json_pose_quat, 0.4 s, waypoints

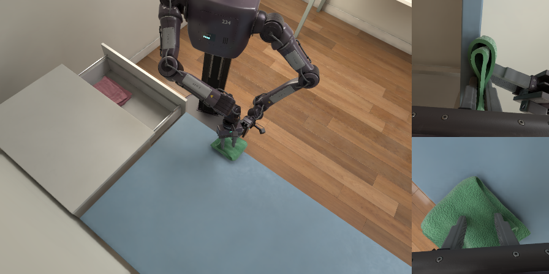R 476 189 812, 29 16 -94, 47 -88 0, 44. L 422 213 786, 93 -37 1, 0 0 100, 10. Base. Camera 1100 140 1940, -49 -5 -87, -26 96 9
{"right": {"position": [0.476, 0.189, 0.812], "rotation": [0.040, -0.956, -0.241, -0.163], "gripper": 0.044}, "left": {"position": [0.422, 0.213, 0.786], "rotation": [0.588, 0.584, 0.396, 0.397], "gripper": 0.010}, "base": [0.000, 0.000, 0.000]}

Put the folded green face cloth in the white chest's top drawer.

{"right": {"position": [0.479, 0.185, 0.830], "rotation": [0.042, -0.955, -0.240, -0.166]}, "left": {"rotation": [0.587, 0.585, 0.396, 0.396], "gripper": 0.005}}
